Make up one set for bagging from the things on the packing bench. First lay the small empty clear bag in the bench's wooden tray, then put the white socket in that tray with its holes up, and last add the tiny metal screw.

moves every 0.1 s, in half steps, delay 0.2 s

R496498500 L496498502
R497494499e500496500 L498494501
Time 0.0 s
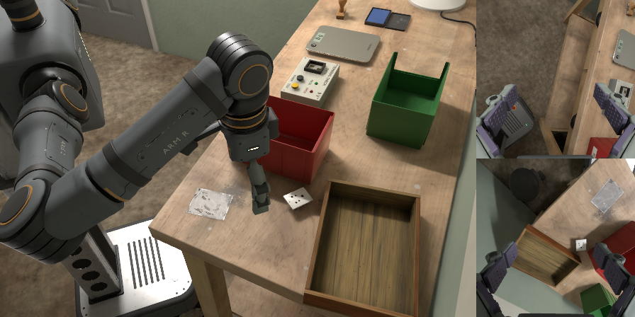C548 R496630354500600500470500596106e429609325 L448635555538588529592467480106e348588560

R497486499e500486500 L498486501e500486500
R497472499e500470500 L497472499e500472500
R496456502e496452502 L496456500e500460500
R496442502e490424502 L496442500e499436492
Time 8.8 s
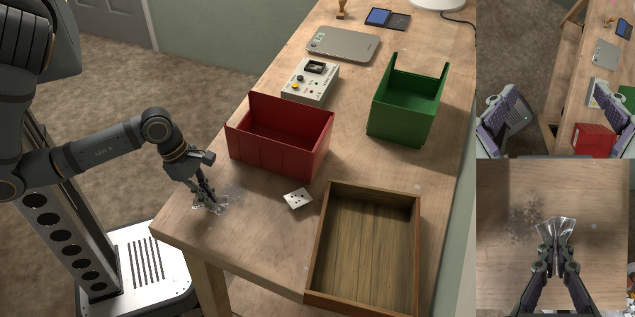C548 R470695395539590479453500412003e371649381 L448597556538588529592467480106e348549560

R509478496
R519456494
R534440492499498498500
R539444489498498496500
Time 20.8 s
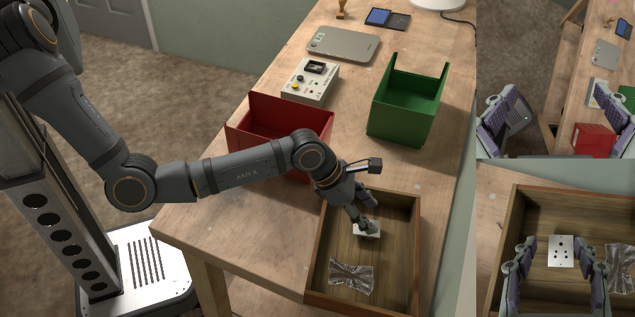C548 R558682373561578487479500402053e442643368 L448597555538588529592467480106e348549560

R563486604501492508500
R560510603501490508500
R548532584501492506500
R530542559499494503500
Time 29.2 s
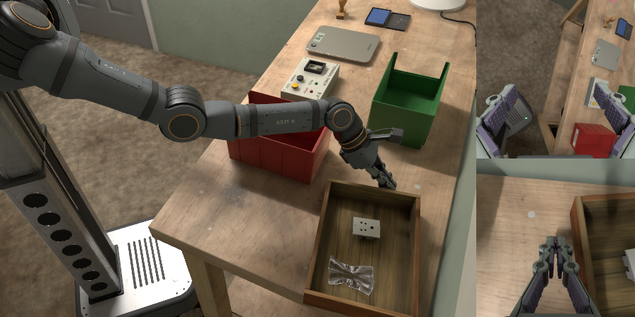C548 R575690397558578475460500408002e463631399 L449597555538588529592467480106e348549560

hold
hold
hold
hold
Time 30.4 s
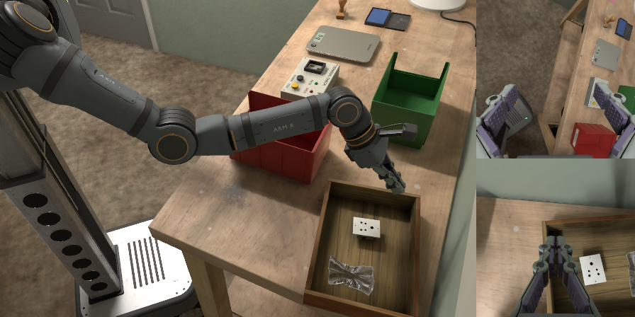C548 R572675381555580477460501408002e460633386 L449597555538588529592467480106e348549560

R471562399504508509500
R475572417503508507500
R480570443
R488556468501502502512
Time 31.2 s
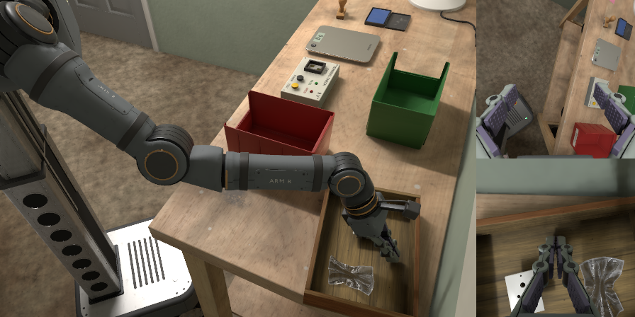C548 R566693353547585476454500411004e459631374 L449597555538588529592467480106e348549560

hold
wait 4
R497496503
hold
hold
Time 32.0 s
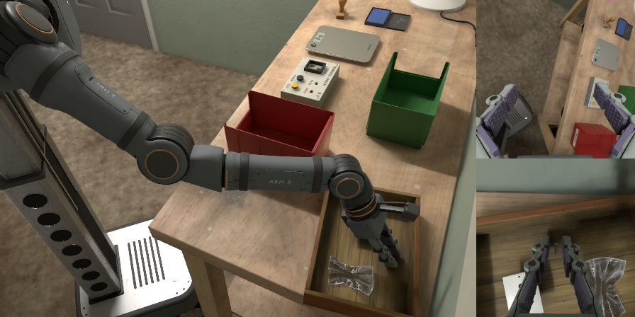C548 R566694353547585476454500411018e459631374 L449597555538588529592467480106e348549560

hold
R496468500
R489436500503500501540
R478402499505500502540
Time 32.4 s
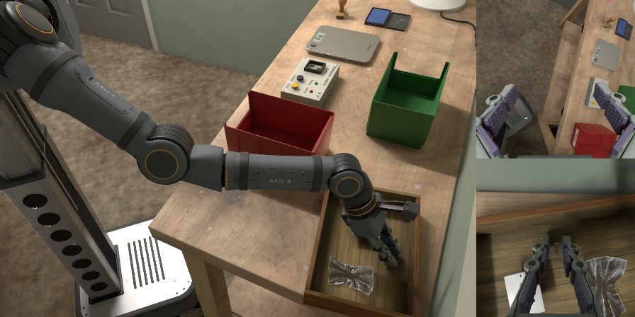C548 R566694354547585476454500411018e459631374 L449597555538588529592467480106e348549560

R461388502508498503540
R447386508512496503540
R437392515515496504540
R436408519517496504535
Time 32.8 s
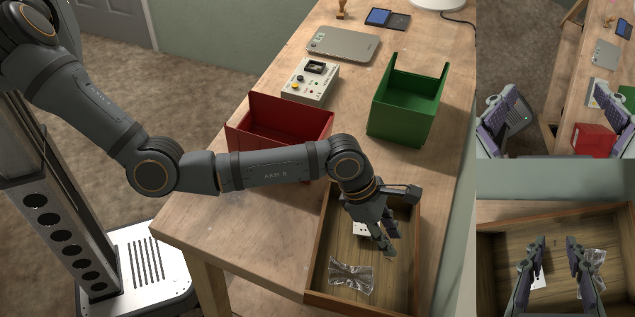C548 R562678354547586478454503411038e455633368 L449597555538588529592467480106e348549560

R445426520515496504500
R465454515
R482476508
R493492503503500501500
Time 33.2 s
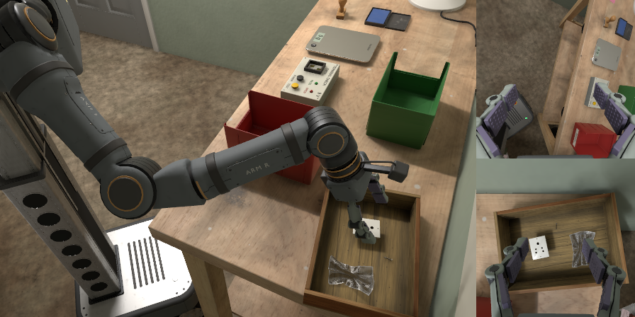C548 R552663357546588487456510411080e447631355 L448597555538588529592467480106e348549560

hold
hold
hold
hold
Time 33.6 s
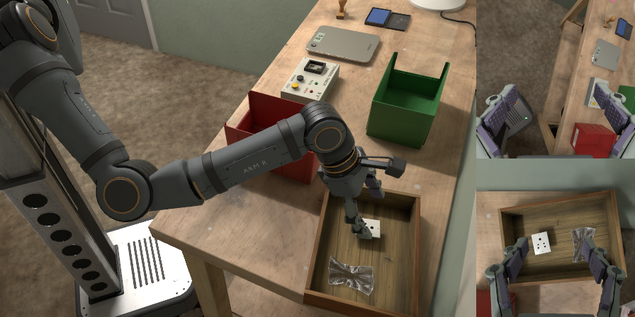C548 R551662358546588488456511411080e447630353 L449597555538588529592467480106e348549560

hold
R499498498
hold
hold
R497496499
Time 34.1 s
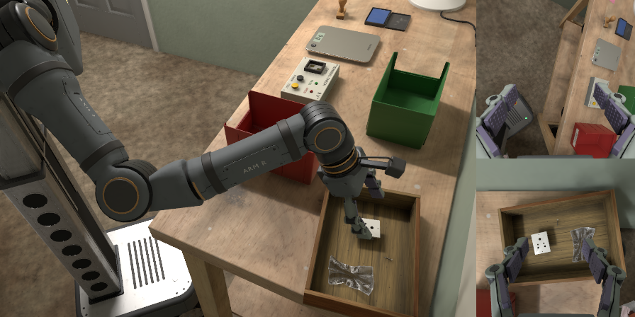C548 R551661358546588488456511411080e447630353 L449597555538588529592467480106e348549560

hold
hold
hold
hold
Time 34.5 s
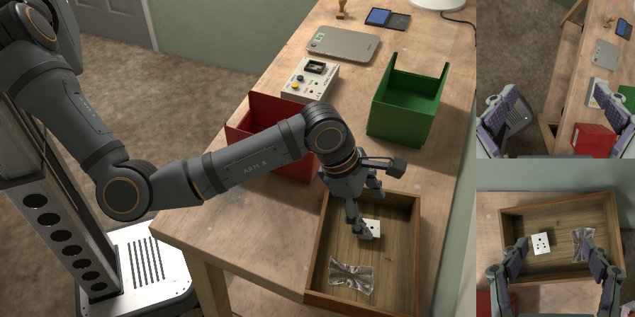C548 R551661358546588488456511411080e447629353 L449597555538588529592467480106e348549560

hold
hold
hold
hold
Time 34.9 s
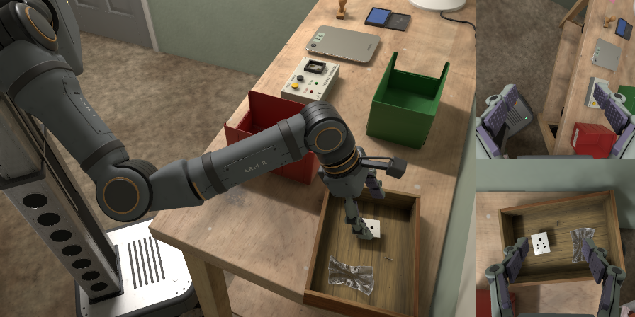C548 R551661358546588488456511411080e447629353 L449597555538588529592467480106e348549560

hold
hold
hold
hold
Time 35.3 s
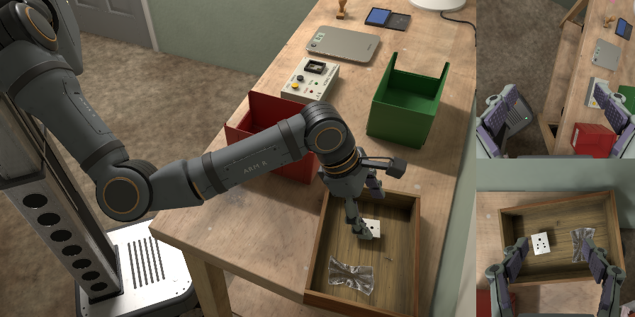C548 R551661358546588488456511411080e447629353 L449597555538588529592467480106e348549560

done
